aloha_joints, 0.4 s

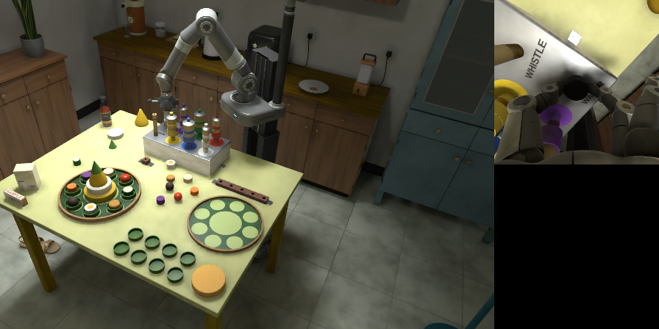R joints 9 29 -24 126 14 34 62, 428 -211 978, 0 0 -100, -51 -86 0, 39, tips 0 -33 176, 30 121 161, 0 29 177, -30 121 160. Torso joints 872. Base. Camera 1183 1558 2133, -49 -63 -60, -82 56 8
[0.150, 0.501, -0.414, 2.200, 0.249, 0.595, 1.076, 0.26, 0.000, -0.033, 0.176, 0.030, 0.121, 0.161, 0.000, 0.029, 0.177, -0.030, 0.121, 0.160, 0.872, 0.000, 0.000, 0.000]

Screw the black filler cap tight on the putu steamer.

[-0.040, 0.558, -0.636, 2.201, 0.463, 0.659, 1.705, 0.25, 0.000, -0.034, 0.175, 0.030, 0.122, 0.161, 0.000, 0.031, 0.177, -0.030, 0.122, 0.159, 0.872, 0.000, 0.000, 0.000]
